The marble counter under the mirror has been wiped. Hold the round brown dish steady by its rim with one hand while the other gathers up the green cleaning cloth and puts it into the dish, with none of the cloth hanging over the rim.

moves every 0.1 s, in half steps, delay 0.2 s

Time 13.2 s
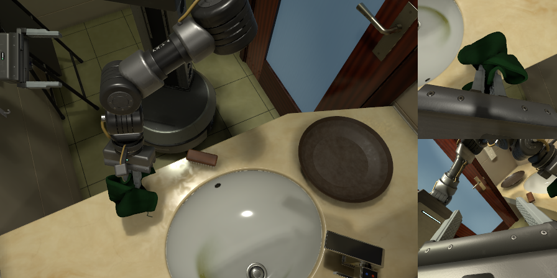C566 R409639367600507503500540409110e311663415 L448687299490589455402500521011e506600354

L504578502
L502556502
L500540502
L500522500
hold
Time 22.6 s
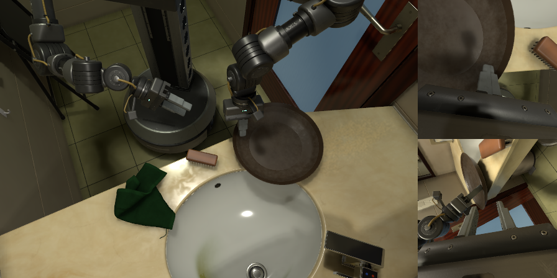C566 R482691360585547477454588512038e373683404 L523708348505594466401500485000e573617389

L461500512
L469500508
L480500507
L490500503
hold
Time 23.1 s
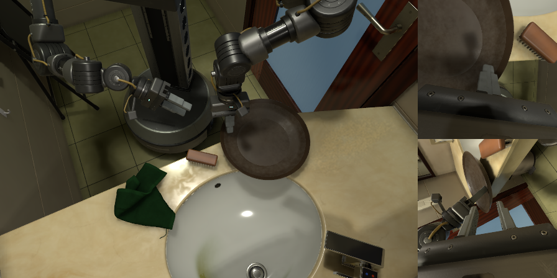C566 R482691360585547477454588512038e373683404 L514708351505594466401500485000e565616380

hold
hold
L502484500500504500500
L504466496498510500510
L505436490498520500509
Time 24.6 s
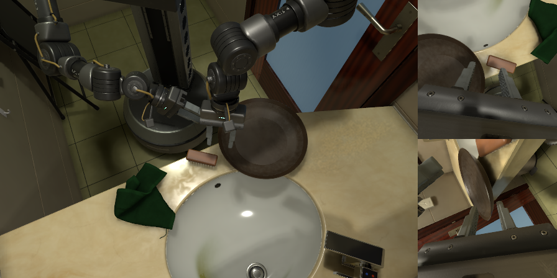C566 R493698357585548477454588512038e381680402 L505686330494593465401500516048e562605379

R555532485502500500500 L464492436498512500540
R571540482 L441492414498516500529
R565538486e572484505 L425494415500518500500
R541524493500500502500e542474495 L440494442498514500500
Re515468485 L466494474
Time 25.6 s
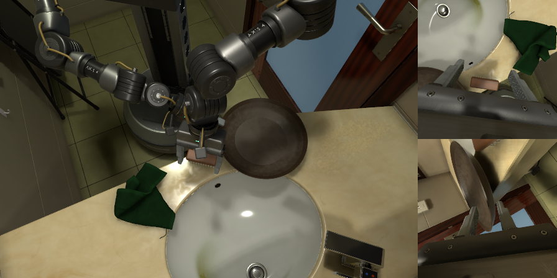C566 R507705354584549478453587513038e391665394 L491684313489593465404500528090e548604368

R510504497500500500496 L390506465498518500500e411496454
L387510475498516500505e408500458
R500500502500500500497 L391510485498516500500e412502464
L404510492498514500500
R500500500500500500497 L430506494498510500500
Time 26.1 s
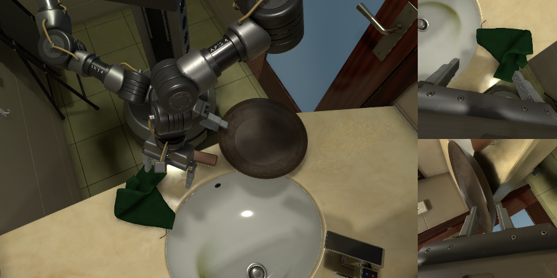C566 R509707353584549478453587513031e394662394 L468686306485593466408500540108e531603360

L458504495500506502500
R500500500500500500497 L482502499
L496500500
R500500502500500500497
hold
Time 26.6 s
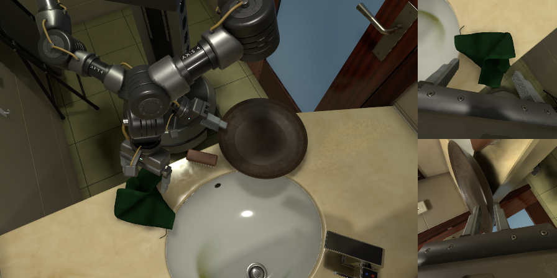C566 R509707353584549478453587513025e394663394 L455687304482592466411500546108e519605356

R500498500500500500497
hold
R500500500498500500497
R500500500
R500500500500500500497
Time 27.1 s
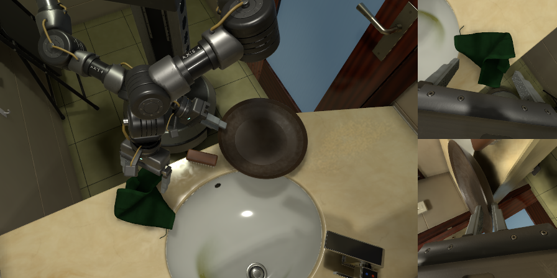C566 R510707353584549478453587513016e394663394 L455687304482592466411500546108e519605356

hold
R500498500500500498497
hold
R500498502500500500497
hold
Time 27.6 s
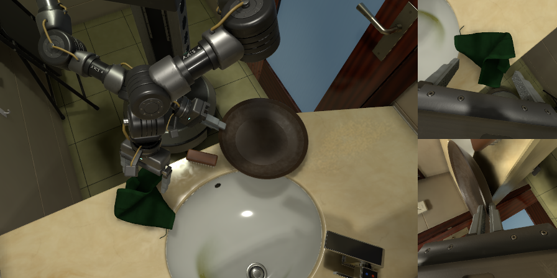C566 R510707353585548477453587512010e394663394 L455687304482592466411500546108e519605356

L500506500
L498518498
R500498500 L496542496
L495568492
L493580490
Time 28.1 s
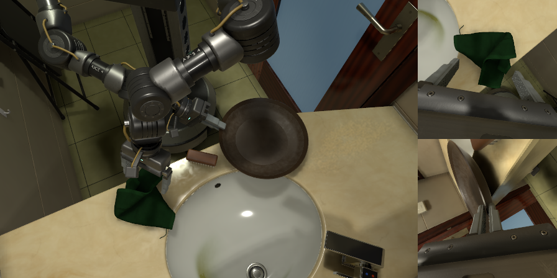C566 R510707353584549477452587513008e394662394 L455689304482592466411499546108e519606355

L493574488
L493560488
L491554487
L491546487
L493536488
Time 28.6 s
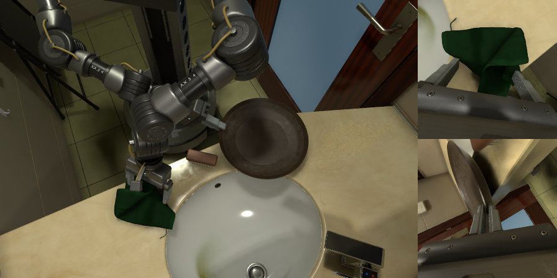C566 R510707353584549478452587513008e394662394 L454707301482592466411499546108e515617353

L497524492
L496512496
hold
hold
hold
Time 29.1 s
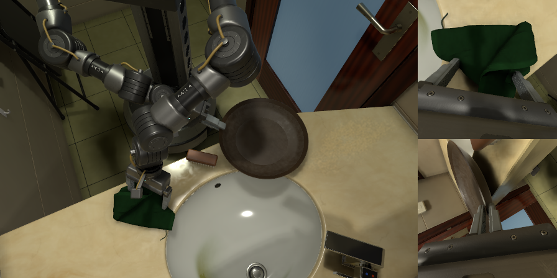C566 R510707353584550478452587513008e394662394 L452713299481592466411499546108e512622352

L500504500500500498490
L500504500498500498490
L500504500498500498490
L502504500500500498490
L502504500500500498490
L502504500500500498490
L502504500500500498490
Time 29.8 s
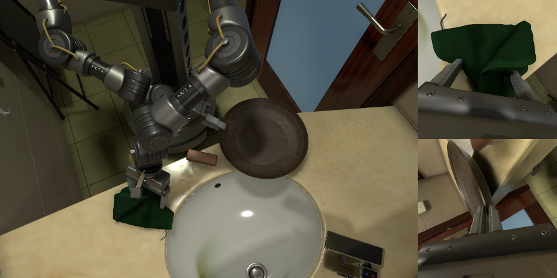C566 R509707353584550478452587513008e394662394 L452713299481592466411499546098e512623352

L502504500500500496490
L502504500500500496490
L502504500498500498490
L504504500498500498490
L504504500500500498490
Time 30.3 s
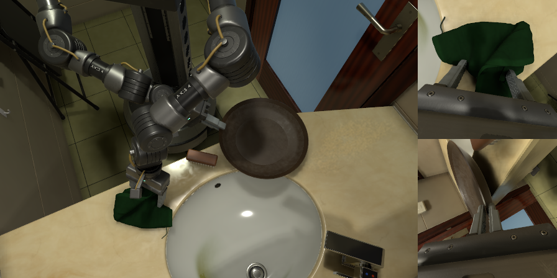C566 R510707353584550478452587513008e394662394 L452713299481592466412499547078e511623352

L504504500500500498490
L502504500500500498490
L502504500500500498490
L502504500500500498490
L502504500500500498490
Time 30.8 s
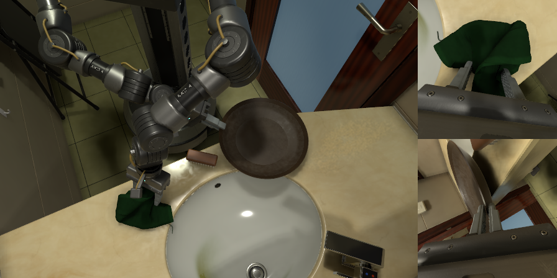C566 R510707353584550478452587513008e394662394 L452713299481592466412499547058e512623352

L502504502500500498490e494496498
L502504502500500498490e494496498
L502504500500500498490e494498500
L502504500500498498490
L502504500500498498490
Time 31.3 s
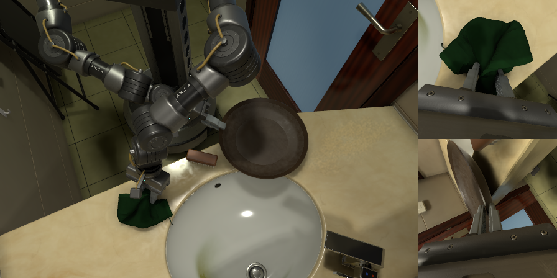C566 R510707353584550478452587513008e394662394 L452713299481592466412499547029e511622352

L502504502500500498490
L504504500500500500490
L504506500500500500491
L504506500500500500491
L504496502500500498492
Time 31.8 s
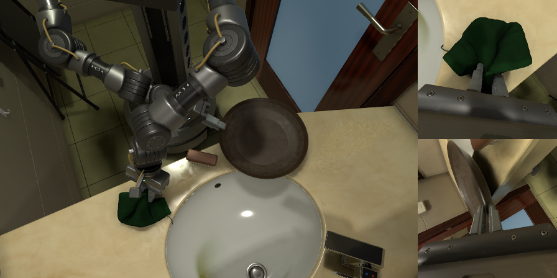C566 R510707353584550478452587513008e394662394 L452713299482592466411500546018e511622352

L506482502502498498492
L508454503502496500492
L510420505500492500500
L513394509500490500500
L519384509500488500500
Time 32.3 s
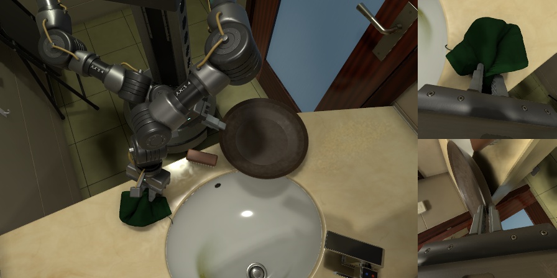C566 R510707353584550478452587513008e394662394 L453709299483592466411500545016e512619353

L536392508502484500500e529426518
L558402508502478500500e541434523
L582424509502474500500
L602448508500472500500
L614472507500468500500
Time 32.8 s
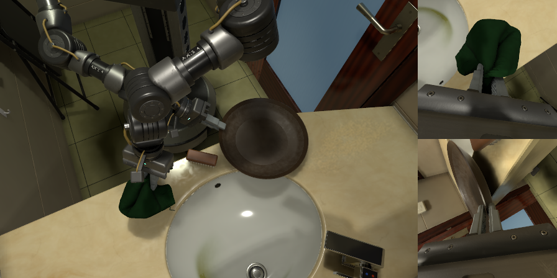C566 R509707353584550478452587513008e394662394 L460684301487592464406500535016e520603356

L620488508500468500500
L620498512502468500500
L619500518502466500500e570500537
L616500527500464500500
L612500541500464498500
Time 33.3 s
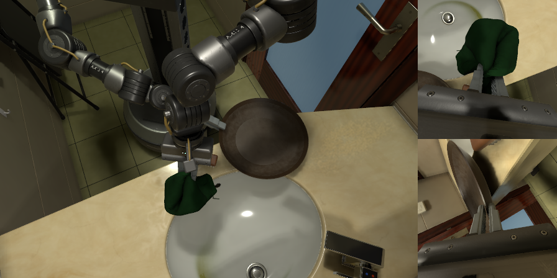C566 R510707353584550478452587513008e394662394 L488676302495592462401500511016e539600364

L605500557500466498500
L598498572502466500500e567492556
L585498584502466500500e560488558
L574498593502466500500e556486560
L568502599500466498500e552496557
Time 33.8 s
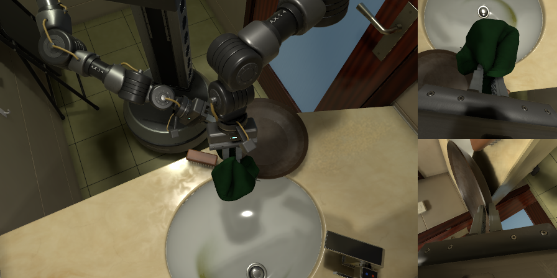C566 R510707353584550478452587513008e394662394 L515677313506593463401500484016e557600376

L566506600500466500500e552506559
L560528592502470500500e549524553
L553556576502476500500e539540541
L541584551502484498500e529546524
L526602528e516552507
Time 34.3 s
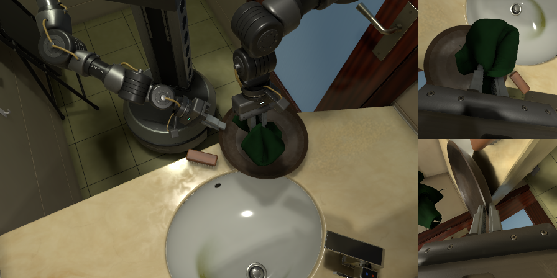C566 R510707353584550478452587513008e394662394 L533679337515593466409499459016e571601391

L515600515
L510582507
L506562504
L502544502
L498530502e500520498
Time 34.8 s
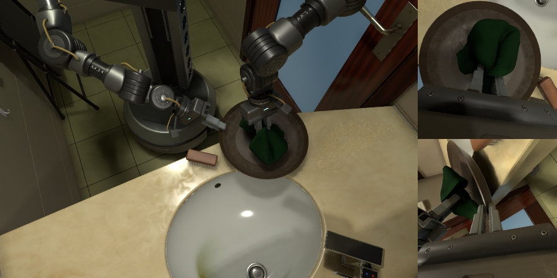C566 R510707353584550478452587513008e394662394 L539701344518593468411501454016e575613393

Le500516498
L500502500500496500500
hold
hold
hold
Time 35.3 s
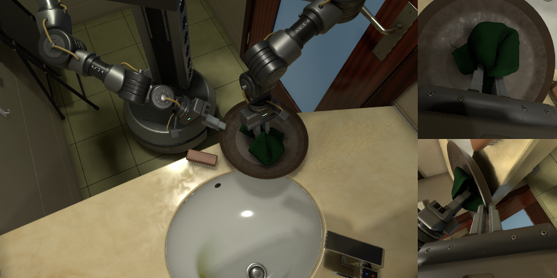C566 R510707353584550478452587513008e394662394 L540708344518593468412500453016e575617393

L500500500500496500500
L500500502500498500540
L500500502500498500540
L500498502498498500540
L498498500498498500534
L498498500500500500500
hold
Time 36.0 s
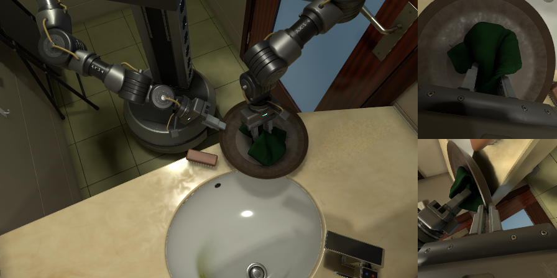C566 R510707353584550478452587513008e394662394 L540708344518593468412500453042e576617393

L500496502
L498482504500498500500
L495462510500494502500
L491430515502490502500
L485408523504486502512
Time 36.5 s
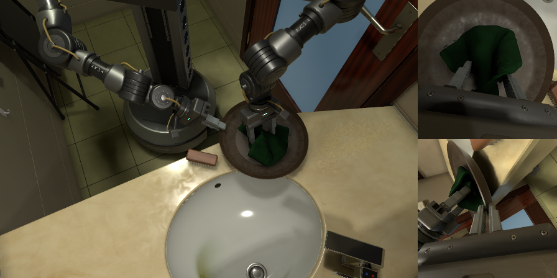C566 R510707353584550478452587513008e394662394 L540707344518593468412500452062e576617393

L468404528506478504500e481434485
L452416531508470506531e462410470
L442444528510464507500e445402456
L440468526510464507512e441422454
L451486521508470506500e452450463
